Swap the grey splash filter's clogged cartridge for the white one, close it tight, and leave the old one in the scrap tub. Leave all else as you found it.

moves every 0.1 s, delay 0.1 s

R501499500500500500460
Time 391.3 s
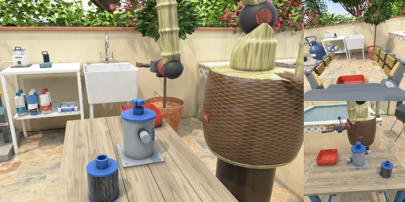C517 R502544546470509595595506529132e521434480

R501499496494500505460
R500498490485500514460
R500497484478501520500
R500498481474503522500
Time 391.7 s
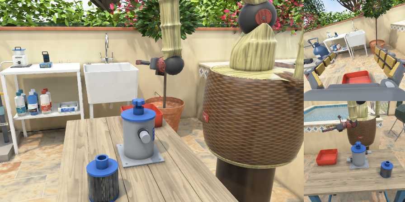C517 R501544543468518593593524527132e525429479

R500499480472505523460
R499499480471507522460
R498499481470509521460
R499499481470511520466
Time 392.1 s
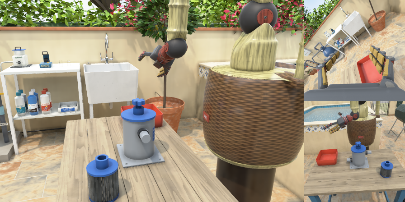C517 R501544534466542584579561502102e540414476

R499499481470513518500
R499499480471515516500
R499499479471518515500
R499499479471520514500
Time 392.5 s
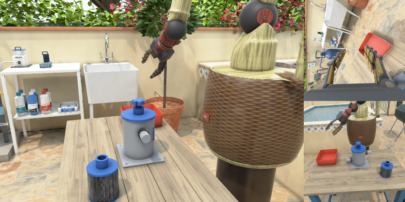C517 R500545525467565568556572459072e557402477

R499498475473524519500
R498498470476530527500
R498499466476536529500
R499500465473537526500
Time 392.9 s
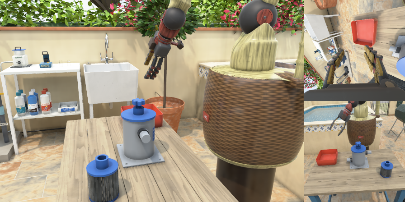C517 R499545513466576555507560420072e569398476

R498501466470538521500
R498501467468539517500e505493499
R497501466468541514500
R497502466469543511500
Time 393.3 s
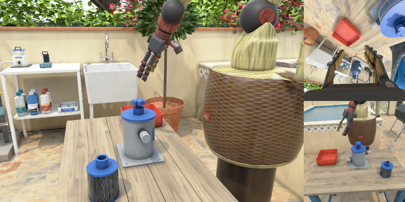C517 R498545498468586539444516419072e576398475

R499504466471545508500
R499503466473546505500
R499504466475547502500
R499506466477548499500
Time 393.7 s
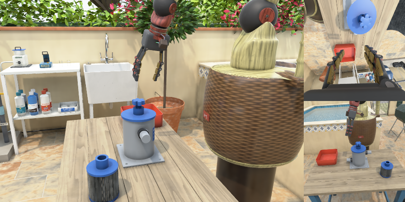C517 R496546483477595521405484473072e572395474

R499508465480549496500
R499509466483550493500
R500509470486545492500
R500508477490536493500
